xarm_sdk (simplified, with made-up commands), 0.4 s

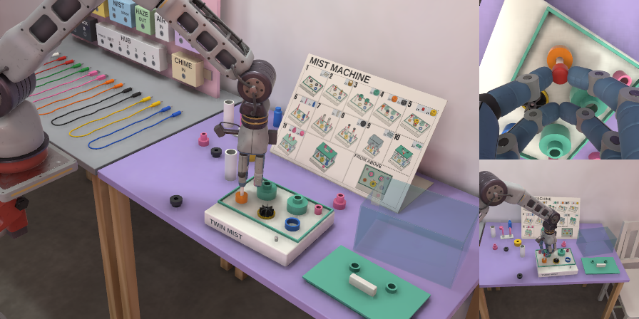R 609 -526 870, -2 1 -100, 81 58 -1, 10, tips 19 -12 146, 18 15 146, -18 5 145, -18 -6 145. Base. Camera -266 -1258 1634, 64 56 -53, 67 -74 3
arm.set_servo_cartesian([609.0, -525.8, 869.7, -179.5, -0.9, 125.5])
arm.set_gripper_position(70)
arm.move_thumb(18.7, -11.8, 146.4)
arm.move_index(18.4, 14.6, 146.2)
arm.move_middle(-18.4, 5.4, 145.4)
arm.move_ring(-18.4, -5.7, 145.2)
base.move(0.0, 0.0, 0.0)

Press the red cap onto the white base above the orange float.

arm.set_servo_cartesian([608.7, -527.0, 867.7, -179.5, -0.8, 125.0])
arm.set_gripper_position(0)
arm.move_thumb(18.7, -0.8, 141.8)
arm.move_index(18.4, -1.1, 139.8)
arm.move_middle(-18.4, -7.0, 139.9)
arm.move_ring(-18.4, 6.9, 139.7)
